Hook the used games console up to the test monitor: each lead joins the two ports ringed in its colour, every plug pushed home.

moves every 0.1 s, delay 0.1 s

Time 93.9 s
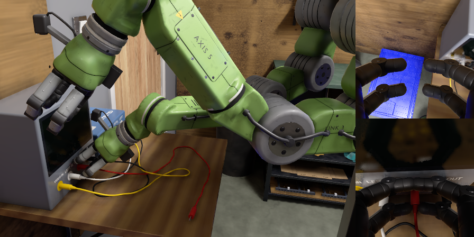C523 R442602426424562518523500597000t519494629i518504629m482511631r482489631e557564451 L451547366440580504506500600019t518518631i518482631m482482631r482518631e541552372

R502497500500499500500t500488503i500513502m500506500r500494500
R506490499500497500500t500490503m500507500r500493500
R511482498499494499500t500495501i500508502
R518479497499489496500r500497501
R524479495499485493500m500501500
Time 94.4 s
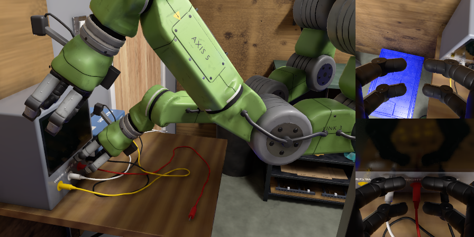C523 R444597424423563512516500599018t519483631i518516631m482518630r482482630e560565453 L450547366440580504506500600019t518518631i518482631m482482631r482518630e541552372

R531484491500480491500
R537489487501477490500m500499500
R542495485501475490500r500501500
R546498483501474491500
R548501482502474494500
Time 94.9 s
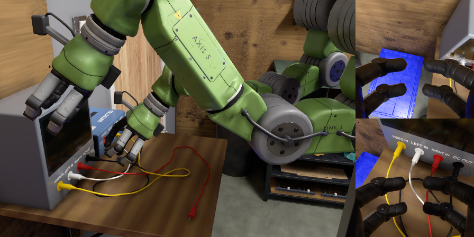C523 R464591417435575484476500597019t519482631i518517631m482518630r482482631e570564460 L450547366440580504506500600019t518518631i518482631m482482631r482518630e541552371

R549502481502474496500
R550502481500473498500
R550501481499473500500
R549502482497474502500
R548504482495474503500e526511514 Le499499500
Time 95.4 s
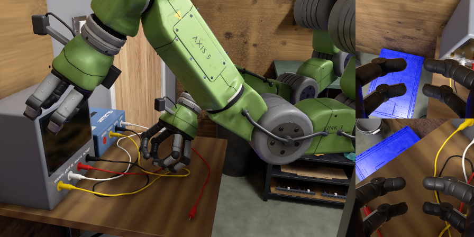C523 R491592405452576457433499574019t519482631i518517631m482517630r482483631e585565467 L451547366440580504506500600019t518518631i518482631m482482631r482518630e541552371

R543510483493473504500
R535517484492474504500
R524521487493479503500
R514523491494483502500
R507521494495488501500
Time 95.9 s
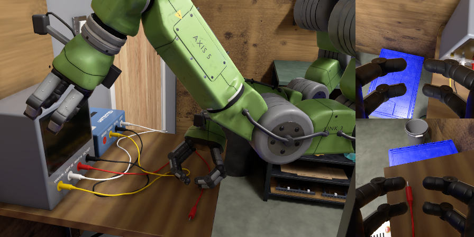C523 R509599396471567432408499539019t519482631i518517631m482517630r482483631e596571472 L451547366440580504506500600019t518518631i518482631m482482631r482518630e541552372

R503515496497492501500
R502508498
R502502500499499500500
hold
hold
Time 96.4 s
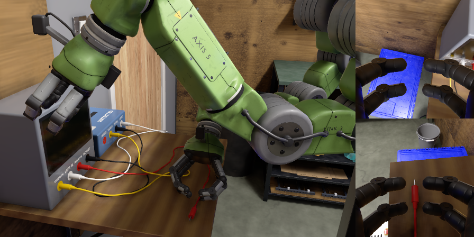C523 R511605395477564426404500529019t519482631i518517631m482517630r482483631e595574472 L451547366440580504506500600019t518518631i518482631m482482631r482518630e541552372

R501507501e499496500
R500513500501500499500e499497499
R500512498e497501499
R500509496
R499506495
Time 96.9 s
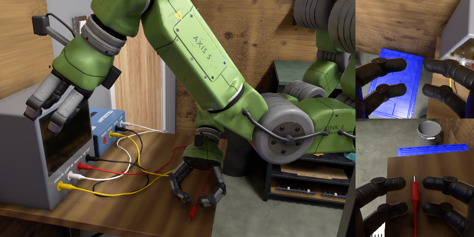C523 R510609394478565427404500529019t519482631i518517631m482517630r482483631e594573472 L451547366440580504506500600019t518518631i518482631m482482631r482518631e542552372

R499504494
R500502497
hold
Rr500499500
hold
Rt500503500i500497500m500498500r500502500
Rt500505500i500495500m500495501r500504501
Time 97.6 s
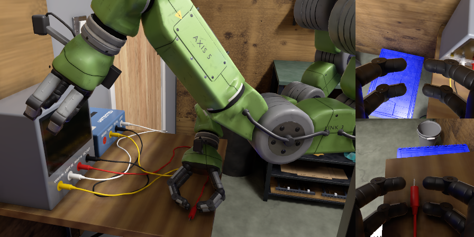C523 R510611392478564427404500529019t519482631i518517631m482517630r482483630e593574471 L451547366440580504506500600019t518518631i518482631m482482631r482518630e542551372

Ri500495500
Rt500504500i500495500m500495500r500505500
Rt500503500i500495500m500495500r500505500
Rt500503500i500495500m500495500r500505500
Rt500504500i500495500m500499500r500500499
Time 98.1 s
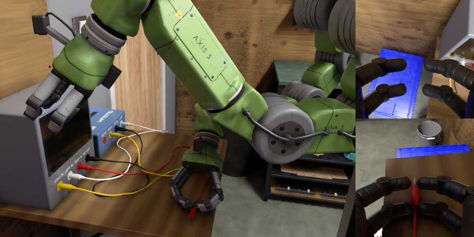C523 R510611392478564427404500529005t519489631i518510631m482511631r482488631e593574471 L451547366440580504506500600019t518518631i518482631m482482631r482518630e542551372

Rt500504500i500495500m500501500r500499500
Rt500504500
Rt500502500i500499500m500499500r500501500
Rt500503497i500494496m500493497r500506497
Rt500508493i500486490m500485492r500515492
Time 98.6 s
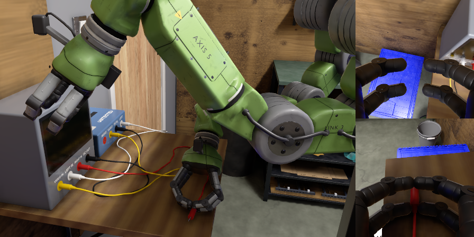C523 R510611392478565427404500529000t519493631i518506632m482511631r482488630e593574471 L451547366440580504506500600019t518518631i518482631m482482631r482518630e542551372

Rt500513490i500479484m500478486r500522486
Rt500513490i500479484m500477484r500523484
hold
Rm500476483r500523484
hold
hold
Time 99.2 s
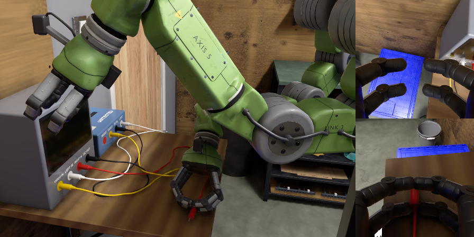C523 R510611392478565427404500529000t519494630i518505630m482511631r482488631e593574471 L451547366440580504506500600019t518518631i518482631m482482631r482518630e542551372

R501495501500502500500
R500487502500504500500
R496478508499508500500
R491473515499513500500
R484474525500519500500
R478479535500524501500
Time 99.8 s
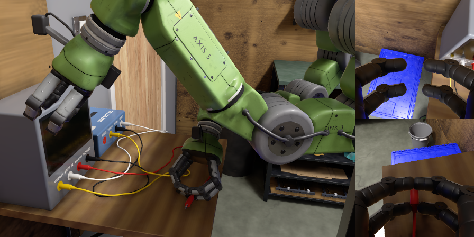C523 R507603396469564430409501541000t519494630i518505630m482511631r482488631e596572473 L450547366440580504506500600019t518518631i518482631m482482631r482518630e542551372

R474486541499526501500t499513490
R472491543499526501500
R471495544500527501500
R472497545500527501500
R472499545500527501500
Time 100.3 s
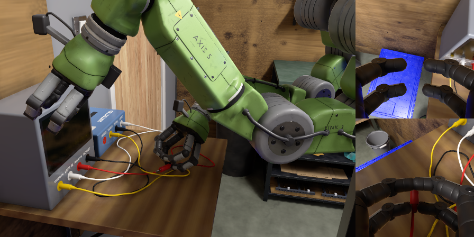C523 R492596418440563451437501578000t518494629i518504629m482511631r482488631e601570475 L451547366440580504506500600019t518518631i518482631m482482631r482518631e542551372

R473501545500527501500
R473502545501527501500
R473504545501527501500
R470506544501527502500
R468509542501526501500
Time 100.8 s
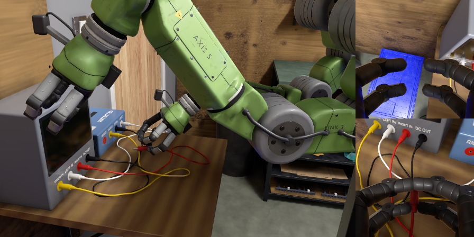C523 R476597443424563485482501598000t518494629i518504629m482510631r482488631e597570473 L451547366440580504506500600019t518518631i518482631m482482631r482518630e542551372

R469510535501523501500
R471509526501518501500
R478508516501512501500
R485506509500508500500
R492503503500504500500
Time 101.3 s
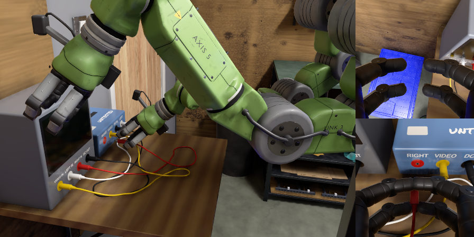C523 R460602461423562514518500598000t518494629i518504629m482510631r482488631e583571470 L450547366440580504506500600019t518518631i518482631m482482631r482518630e542551372

hold
hold
hold
R498500502500499500500
R494500503500498500500
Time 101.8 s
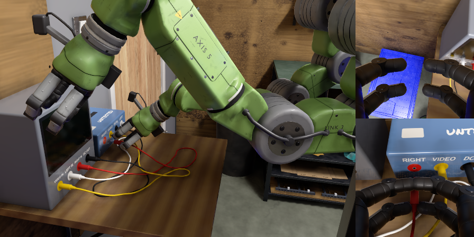C523 R458602462423562517522500598000t518494629i518504629m482510631r482488631e581571469 L451547366440580504506500600019t518518631i518482631m482482631r482518630e542551372

R492499503
R491499503
R494499502
R497499501
R498498501
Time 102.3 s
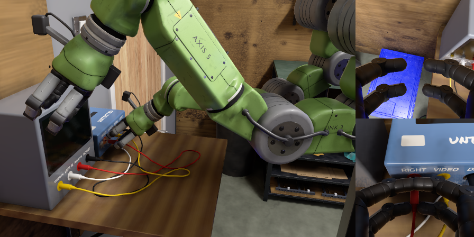C523 R453602463423562516520500598000t518494629i518504629m482510631r482488631e577571469 L450547366440580504506500600019t518518631i518482631m482482631r482518631e542551372

R497497501
hold
hold
hold
R499499501
R497498502
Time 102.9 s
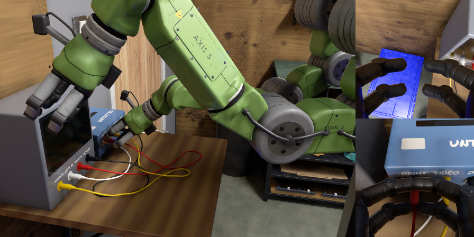C523 R452602463423562516520500598000t518494629i518504629m482510631r482488631e576570469 L451547366440580504506500600019t518518631i518482631m482482631r482518630e542551372

R495498502
R495499502
R494498502
R493498502
R492498503
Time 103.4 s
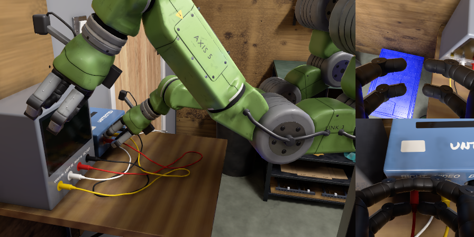C523 R451602463423562516520500598000t518494629i518504629m482510631r482488631e574570469 L451546366440580504506500600019t518518631i518482631m482482631r482518630e542551372

R492499503
R493498502r500524484
hold
hold
hold
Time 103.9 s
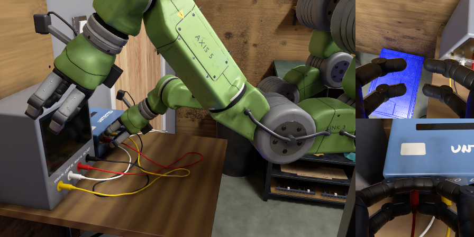C523 R450602464424563516520500598000t518494629i518504629m482511630r482488630e572570469 L451546366440580504506500600019t518518631i518482631m482482631r482518630e542551372

R498499502500500501500t501511492i500482487m500479486r500522486
R502499501t500502497i500494494m500489493r500512493
R502499500500500500500t500492501i500508500m500502498r500500498
R503498500t500488503i500514502m500507500r500495500
R506491500t500490502i500513502m500508500r500493500
R511483499500500499500r500494501
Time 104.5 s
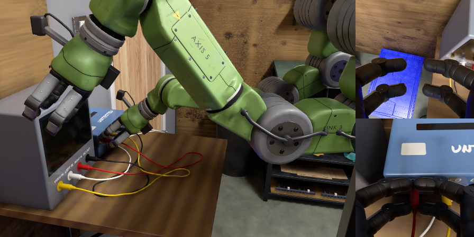C523 R450602463424563515520500598006t518488630i518510629m482512629r482487630e573570469 L450547367440580504506500600019t518518631i518482631m482482631r482518630e542551372

R520477497499500495500t500499499i500503500m500503500r500498500
R529475499498500491500
R533471512498501491500m500499500
R534468527498502491500
R531467537499503492500
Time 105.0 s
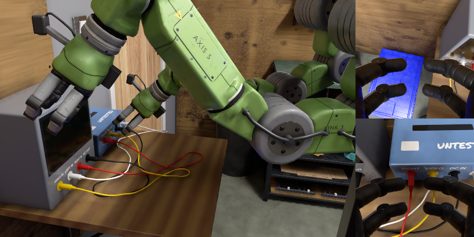C523 R464588466431571514521500598019t518482630i518517630m482518630r482482630e581564471 L451547366440580504506500600019t518518631i518482631m482482631r482518630e542551372

R527467542499503494500
R524467546499503495500
R521468548499503496500
R517469549500503497500
R514469550500503497500
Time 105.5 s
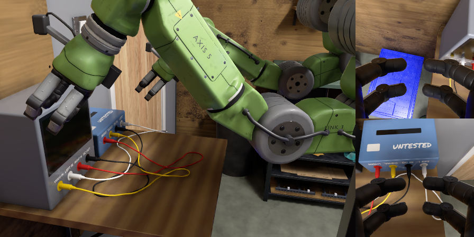C523 R476572487438577515525501597019t518483630i518517630m482517630r482482630e585558474 L451547367440580504506500600019t518518631i518482631m482482631r482518631e542551372

R512469552500503498500
R510470553500503498500
R508471552500503498500
R507472550500503499500
R506476543500503499500
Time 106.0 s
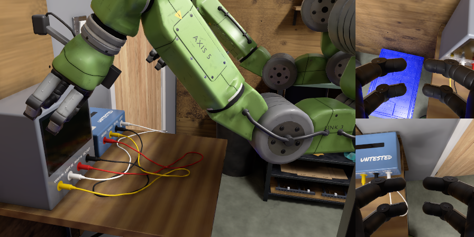C523 R482556515441579518529500596019t518483630i518517630m482517630r482482630e576554482 L451547367440580504506500600019t518518631i518482631m482482631r482518631e542551372

R504481534
R503486524500502500500
R503491515
R502495507501501500500
hold
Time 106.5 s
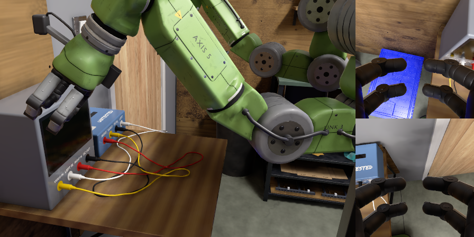C523 R484547532443580519532501595019t518483630i518517630m482517630r482482630e570547490 L451547367440580504506500600019t518518631i518482631m482482631r482518630e542551372

hold
hold
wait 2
R501500499
hold
hold
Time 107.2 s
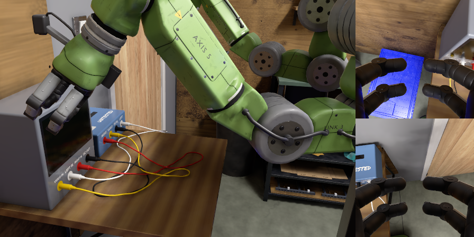C523 R484547532443580520533500594019t518483630i518517630m482517630r482482630e570547490 L451547367440580504506500600019t518518631i518482631m482482631r482518630e542551372

hold
hold
hold
hold
hold
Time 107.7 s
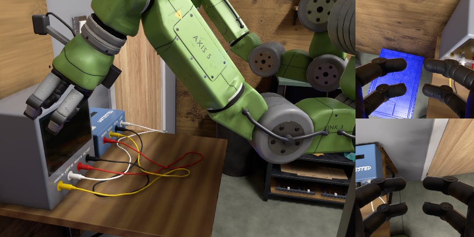C523 R484547532443580520533500594019t518483630i518517630m482517630r482482630e570547490 L451547367440580504506500600019t518518631i518482631m482482631r482518630e542551372

hold
hold
hold
hold
hold
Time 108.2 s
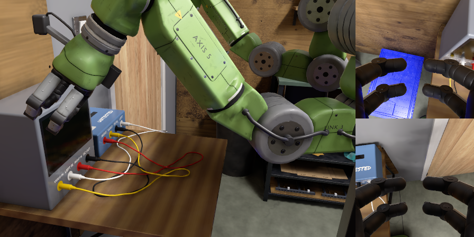C523 R484547532443580520533500594019t518483630i518517630m482517630r482482630e570547490 L451547367440580504506500600019t518518631i518482631m482482631r482518630e542551372

done
